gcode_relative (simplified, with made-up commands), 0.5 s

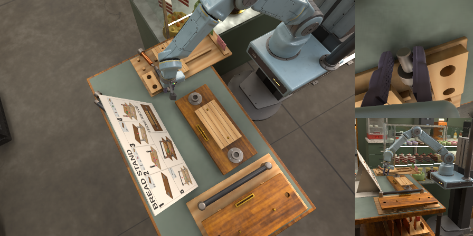R 677 -77 28, 21 3 -98, 98 -4 21, 26. Base. Camera 799 329 853, -11 -30 -95, -87 49 -5

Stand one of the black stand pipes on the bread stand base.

G91 G1 X-0.4 Y-0.1 Z-0.3 A0.0 B0.0 C0.0 S0.0
